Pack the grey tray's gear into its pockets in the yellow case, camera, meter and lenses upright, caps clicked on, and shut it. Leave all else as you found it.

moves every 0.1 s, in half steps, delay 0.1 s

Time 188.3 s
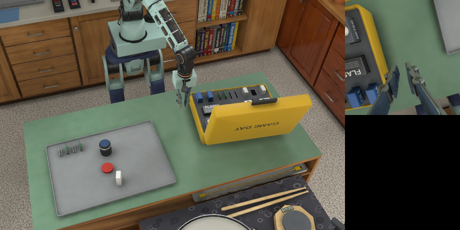C548 R515823560500600500403500477018e469707619

R403506460499498502500
R399506462500496500500
R400506463e448504489
R399506465e450506490
R402506464499498502500e454508491
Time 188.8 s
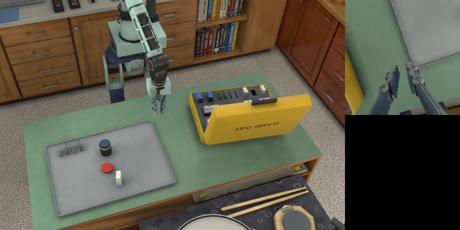C548 R488824550501600499403500475018e456707616

R399508465
R399506465500498500500
R402506464500496500500
R402506464
R399508465
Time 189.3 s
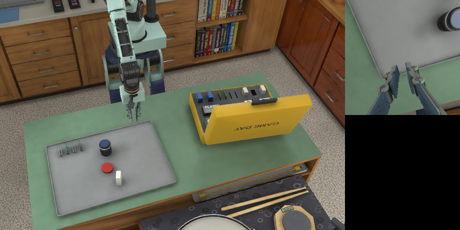C548 R457826539500600499404500472018e441712613

R402506464500498500500
R402506464
R402508464499498502500
R399508465499496502500
R399506465
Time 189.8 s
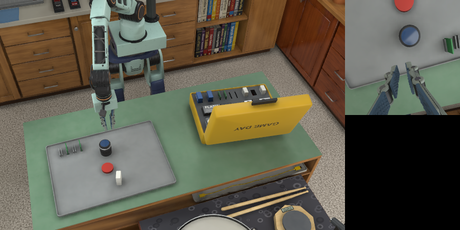C548 R429828529500600500405500470018e429720608

R400506463499498502500
R403508463499498502500
R406512465e457560480
R428520473497498500500e465552484
R458530486
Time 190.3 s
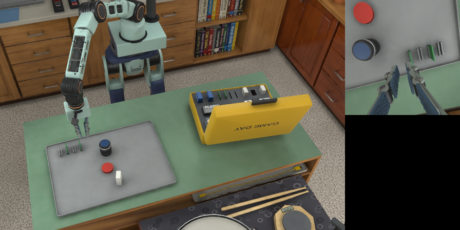C548 R404831520500600500405500468018e419735603

R486526495
R497512498
hold
hold
hold
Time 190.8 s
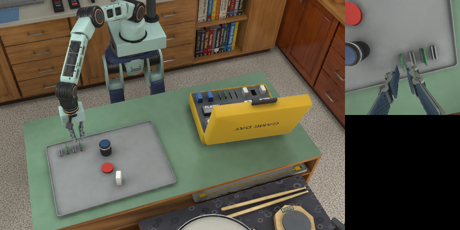C548 R402835520500600499405499468018e418738602

hold
R501510498
R501522498503498500500
R500532500
R500538500500500500500
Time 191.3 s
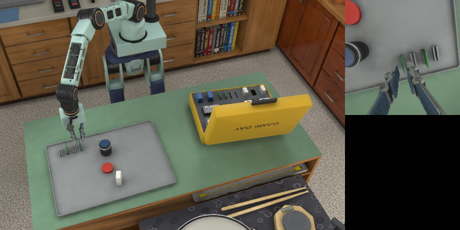C548 R402839519500600500406500467018e418740601

R500534500
R500524500
R500512500
hold
hold
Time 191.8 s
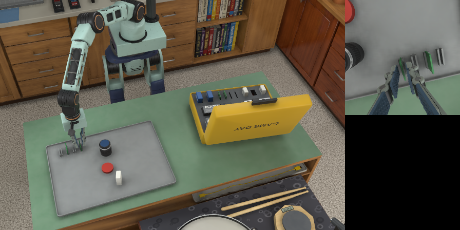C548 R402844519500600499405500467018e417743600

R500500500500500500482
hold
hold
hold
hold
hold
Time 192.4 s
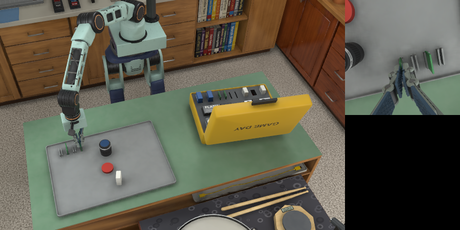C548 R402845519500600499405500467002e417743600

hold
hold
R500482500
R502462501
R517440510
R536432522
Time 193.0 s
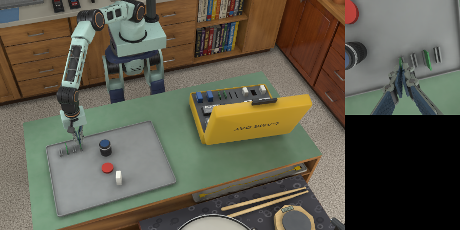C548 R403839520500600499405500467002e418740601

R560446537500502500500
R580470550
R589482554503502500500
R592482554
R589482554501502498500e530450533
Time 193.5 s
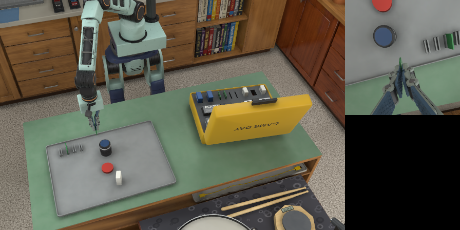C548 R425828533499600499405499469002e428717612

R589484554501504498500e530454533
R589482554
R592482554503502500500
R591482555503502500500
R591482555501502498500
